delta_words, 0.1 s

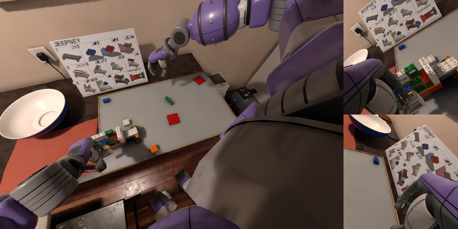R -68 409 466, 0 100 0, -95 0 32, 28, tips 15 25 124, 24 68 125, 6 68 125, -10 40 66. L -274 456 83, 0 100 0, 48 0 -88, 10, tips 15 -34 124, 23 -59 125, 6 -59 125, -10 -42 56. Base. Head -41 61. Camera 586, 0 87 49, 100 0 0

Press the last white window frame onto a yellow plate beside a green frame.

R right 0 close 1t500500500i500500500m501500500r500500500 L left 20 up 39 away 19 cw 4 close 10t502484495i499509497m500508496r500500501 B500500500
